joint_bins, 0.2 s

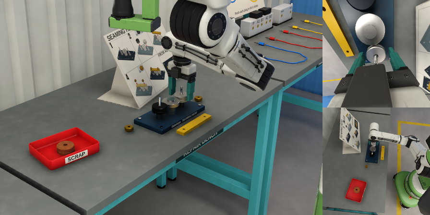R joints -62 -54 91 104 54 -99 -88, 513 -467 68, 0 0 -100, 95 -32 0, 70. Torso joints 483. Base. Camera 28 1107 797, 30 -85 -43, -94 -34 1

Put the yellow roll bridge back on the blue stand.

129 121 135 141 138 117 134 191 128 128 128 128
